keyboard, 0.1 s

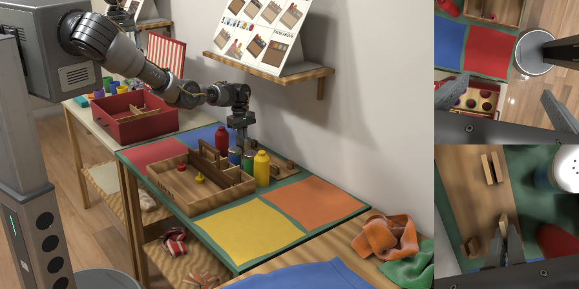R 82 782 1613, 8 99 -12, -84 0 -55, 5. L -357 403 1617, 9 98 -15, -84 0 -54, 110. Base. Camera 842, -1 44 90, 100 3 0

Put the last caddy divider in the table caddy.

R> x5
